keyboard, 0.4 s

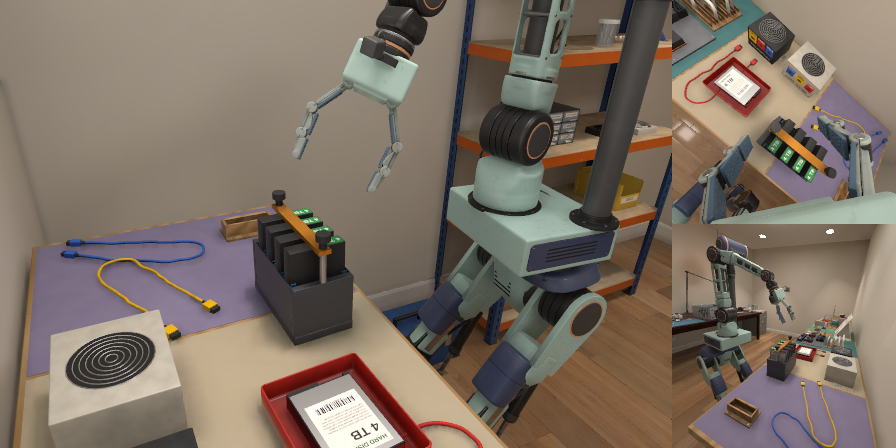R 3 264 722, -41 86 -30, -91 -38 17, 110. Base. Camera 569, 1 44 90, 100 -1 0

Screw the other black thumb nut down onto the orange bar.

> d2 r2 w1 q1 j1
